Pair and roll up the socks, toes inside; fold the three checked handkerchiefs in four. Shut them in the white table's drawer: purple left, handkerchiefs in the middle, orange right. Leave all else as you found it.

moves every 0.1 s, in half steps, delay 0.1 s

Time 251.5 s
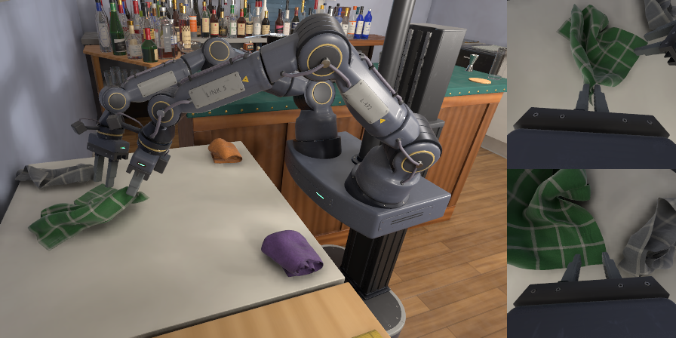C530 R402627443482594471415500552039e476551502 L434611410456590500500500600009e532525404

R504508501
R504510501
R502510501
R502510501
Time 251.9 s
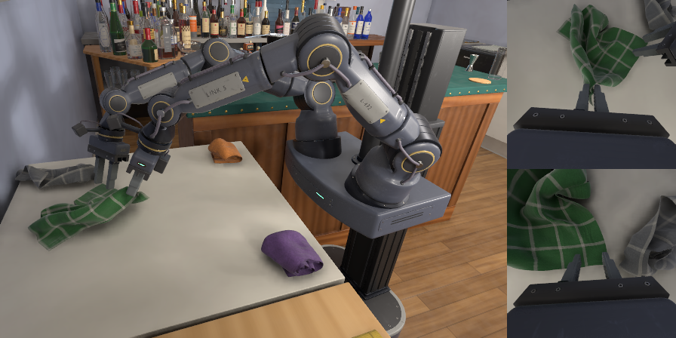C530 R402629443482594471415500552039e475551502 L434611410456590500500500600009e532525404

R502508501
R504506499
hold
R502500501500500500497
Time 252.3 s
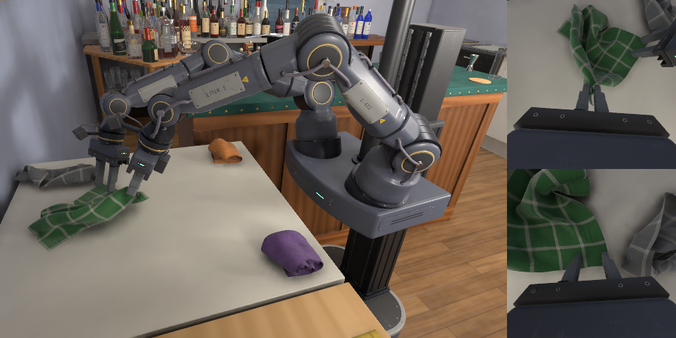C530 R402631443482594471415500552039e475552502 L434611410456590500500500600009e532525404

hold
hold
hold
hold
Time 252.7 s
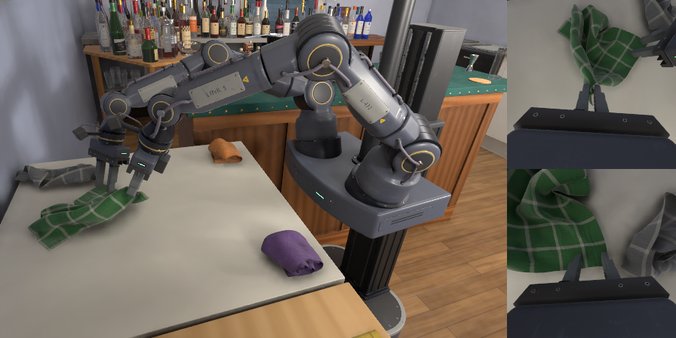C530 R402631443482594471415500552036e475552502 L434611410456590500500500600009e532525404

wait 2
R504500499500500500495
R505500497500500500490
R507500498
R507500498500500500493
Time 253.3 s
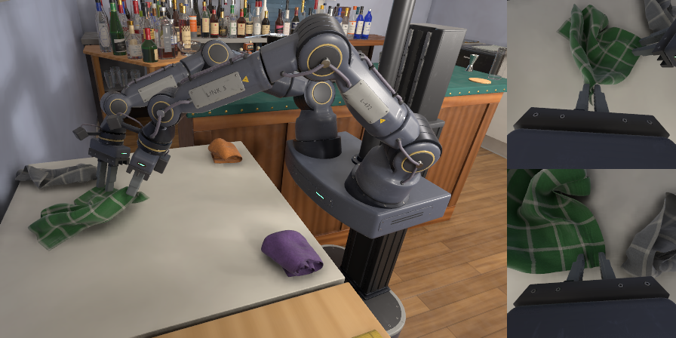C530 R402631443482594471415500553027e475552502 L434611410456590500500500600009e532525404

R507500498
R505500497500500500496
R506500496
R508500496500500500494
